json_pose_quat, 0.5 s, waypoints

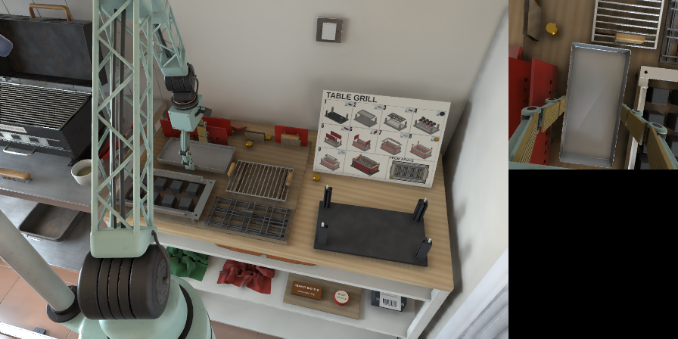R 675 281 49, 0 0 -100, -99 -14 0, 128. Base. Camera -176 -402 1054, 61 32 -72, 41 -91 -5
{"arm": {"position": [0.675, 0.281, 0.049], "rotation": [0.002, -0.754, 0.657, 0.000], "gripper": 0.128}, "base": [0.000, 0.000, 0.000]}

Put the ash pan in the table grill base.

{"arm": {"position": [0.672, 0.206, 0.148], "rotation": [0.000, -0.757, 0.654, 0.000], "gripper": 0.119}}
